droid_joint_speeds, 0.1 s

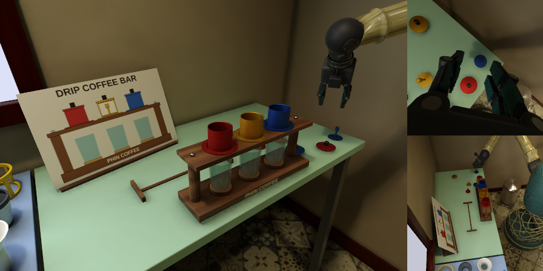R joints 153 58 33 128 87 89 -59, 598 -415 168, 21 -47 -86, -91 -41 0, 50. Torso joints 459. Camera 210 367 433, 74 -50 -45, -58 -82 -3

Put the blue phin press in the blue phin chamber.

[-0.15, 0.10, -0.25, -0.11, -0.35, 0.18, 0.45, 0.55, 0.000]
